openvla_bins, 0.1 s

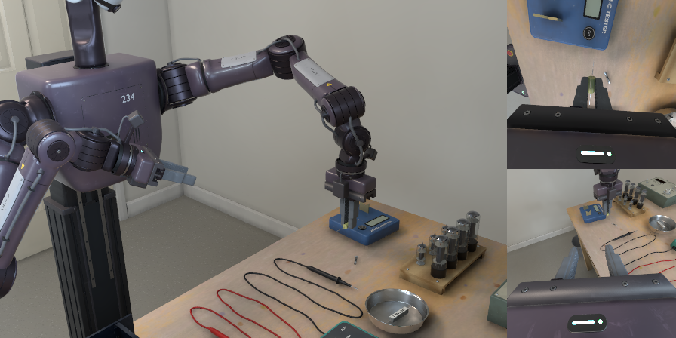R -143 13 1184, 83 24 51, 42 34 -84, 44. L 223 123 1319, 3 92 38, 69 25 -68, 10. Camera 708, -3 -92 -38

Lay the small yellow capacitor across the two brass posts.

128 128 128 128 128 128 101 133 119 141 128 131 129 0
